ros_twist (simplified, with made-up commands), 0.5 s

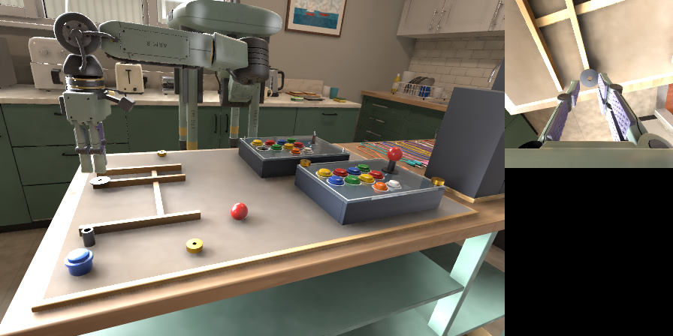R 606 -440 73, 0 0 -100, 96 -26 0, 31. Base. Camera 1235 -357 305, -85 38 -38, 38 92 8

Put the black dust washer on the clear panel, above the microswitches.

twist: {linear: {x: 0.004, y: 0.000, z: -0.052}, angular: {x: 0.00, y: 0.00, z: -0.14}}
gripper: {position: 0.048}
cmd_vel: {linear: {x: 0.000, y: 0.000}, angular: {z: 0.000}}
